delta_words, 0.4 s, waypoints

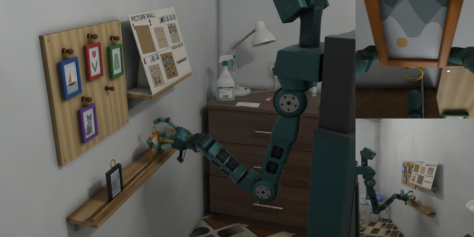R -114 583 1560, -91 -17 37, -25 -50 -83, 84, tips 0 -57 152, 46 27 152, -35 20 151. Base. Camera 1473, -1 32 95, 100 4 0

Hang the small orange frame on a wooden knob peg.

R right 14 up 42 near 34 close 11t500504500i496497500m495503501 B500500500
